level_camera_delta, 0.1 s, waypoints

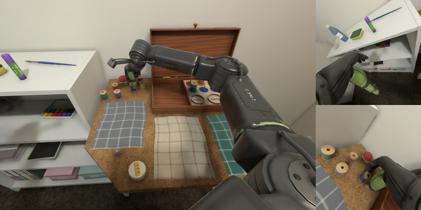R -124 387 562, 0 100 1, -48 -1 88, 24, tips 16 27 124, 24 65 125, 6 66 125, -10 40 59, -21 40 54. L -462 241 194, 0 100 0, 52 0 -85, 96, tips 15 12 123, 21 -106 124, 4 -106 125, -13 -107 122, -28 -104 102. Base. Head -31 43. Camera 426, 0 68 73, 100 0 0

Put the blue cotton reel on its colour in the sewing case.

R500462500500501500486t501515496i499494498m500491497r500501498l500500499 L500500500500500500500 B500500500 E503501
